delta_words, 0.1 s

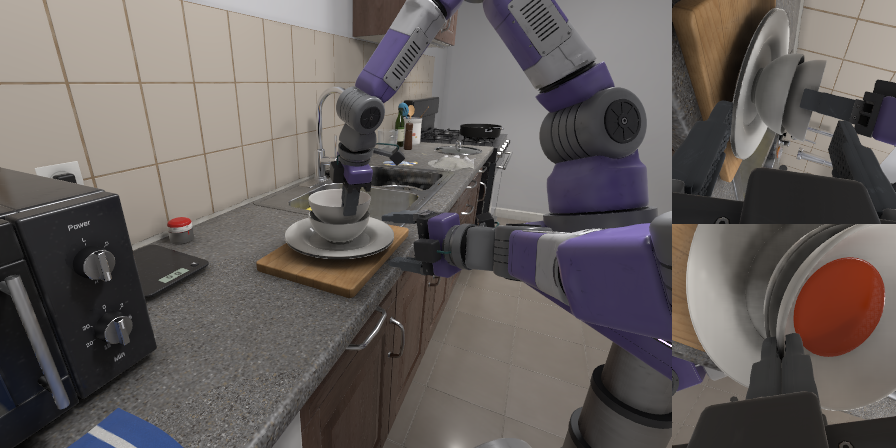R 25 257 740, -8 95 29, -26 -31 92, 5. L 104 265 587, -64 24 73, -16 -97 18, 75. Camera 1310, 0 37 93, 100 1 0

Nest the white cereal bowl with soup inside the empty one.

R down 12 tipaway 1 close 5 L right 0
